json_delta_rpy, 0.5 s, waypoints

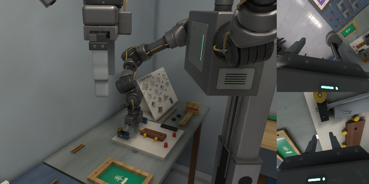R 373 -157 81, 0 0 -100, -52 -85 0, 42. L 428 478 586, 0 0 -100, 0 -100 0, 110. Base. Camera 381 856 703, -3 -93 -36, -100 2 2

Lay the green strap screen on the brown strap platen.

{"right": {"position": {"x": 58.3, "y": 165.8, "z": 3.9}, "rotation": {"roll": 0.1, "pitch": 0.0, "yaw": 0.0}}, "left": {"position": {"x": -0.7, "y": -0.5, "z": 0.5}}, "base": {"forward": 0.1, "left": 0.0, "turn_left": 0.0}}
